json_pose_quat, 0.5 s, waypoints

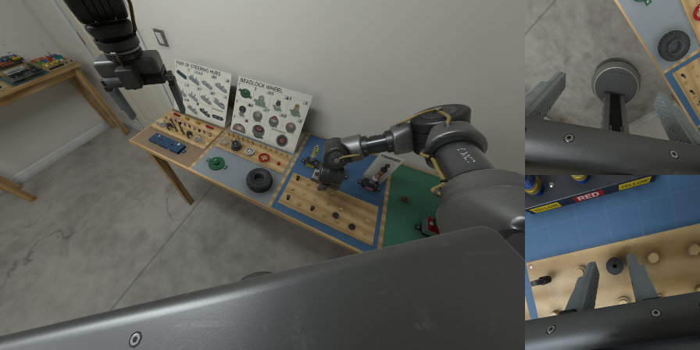R 487 -366 55, 34 -28 -90, -64 -77 0, 36. L 549 169 460, 0 0 -100, 0 -100 0, 110. Base. Camera 121 -14 722, 57 -11 -81, -20 -98 0
{"right": {"position": [0.487, -0.366, 0.055], "rotation": [0.075, 0.917, -0.329, 0.211], "gripper": 0.036}, "left": {"position": [0.549, 0.169, 0.460], "rotation": [0.000, 1.000, 0.000, -0.001], "gripper": 0.110}, "base": [0.000, 0.000, 0.000]}

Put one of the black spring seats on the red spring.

{"right": {"position": [0.488, -0.366, 0.022], "rotation": [0.074, 0.918, -0.329, 0.210]}, "left": {"position": [0.550, 0.168, 0.460]}}
